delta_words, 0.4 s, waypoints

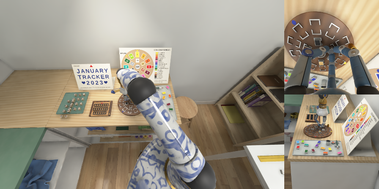R -117 704 459, 0 100 0, 14 0 99, 14, tips 0 -16 146, 12 7 145, -13 9 146. Base. Camera 745, 0 82 57, 100 0 0

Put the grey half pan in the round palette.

R down 2 tipaway 0 close 14t500505498i498499499m505495497 B500500500
